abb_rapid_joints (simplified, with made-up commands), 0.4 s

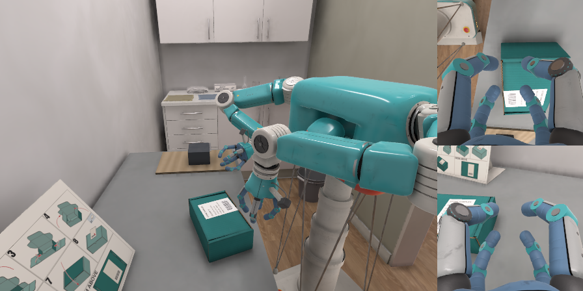R joints 65 54 -109 142 -30 -97 -111, 408 -186 956, 96 15 -21, -5 -70 -72, 40, tips 0 -26 123, 26 0 123, 0 27 123, -27 0 124. L joints 84 50 -77 107 -90 77 119, 446 134 966, 6 -11 -99, 70 72 -4, 40, tips 0 27 123, 27 0 123, 0 -27 123, -27 0 123. Torso joints 459. Base. Camera 710 565 1374, -32 -86 -40, -94 35 -1
T_ROB_R: MoveAbsJ [65.2,54.2,-108.8,142.0,-30.2,-97.1,-111.1], v10, fine, tool0;
T_ROB_R: g_MoveTo 39.7;
T_ROB_R: Set_thumb [0.0,-26.3,122.8];
T_ROB_R: Set_index [26.5,0.0,123.1];
T_ROB_R: Set_middle [0.0,26.8,123.2];
T_ROB_R: Set_ring [-27.0,0.0,123.5];
T_ROB_L: MoveAbsJ [83.9,50.1,-77.3,106.6,-90.1,76.5,119.4], v10, fine, tool0;
T_ROB_L: g_MoveTo 40.3;
T_ROB_L: Set_thumb [0.0,26.7,123.3];
T_ROB_L: Set_index [26.7,0.0,123.1];
T_ROB_L: Set_middle [0.0,-26.9,123.1];
T_ROB_L: Set_ring [-26.7,0.0,123.2];
Set_torso [459.1];
Set_base [0.0,0.0,0.0];

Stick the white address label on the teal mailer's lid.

T_ROB_R: MoveAbsJ [65.2,54.2,-108.8,141.9,-30.2,-97.2,-111.1], v10, fine, tool0;
T_ROB_R: Set_thumb [0.0,-26.4,122.8];
T_ROB_R: Set_index [26.6,0.0,123.1];
T_ROB_R: Set_middle [0.0,26.9,123.2];
T_ROB_R: Set_ring [-27.1,0.0,123.5];
T_ROB_L: MoveAbsJ [82.1,58.3,-75.4,110.7,-88.2,75.8,114.9], v150, fine, tool0;
T_ROB_L: Set_thumb [0.0,27.2,123.4];
T_ROB_L: Set_index [26.8,0.0,123.0];
T_ROB_L: Set_middle [0.0,-27.5,123.1];
T_ROB_L: Set_ring [-27.0,0.0,123.4];
